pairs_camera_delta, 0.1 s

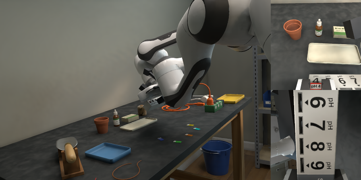R 135 38 1174, 40 74 -54, -46 67 58, 40. L 56 34 1071, -59 48 65, 66 -19 73, 14. Camera 361, -9 -98 -15

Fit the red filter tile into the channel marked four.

R: position x=+0 y=+0 z=+0 rotation rx=-0.2 ry=+0.2 rz=+0.2 grip=-10 | L: position x=+0 y=+0 z=+0 rotation rx=-0.1 ry=+0.1 rz=+0.0 grip=+13
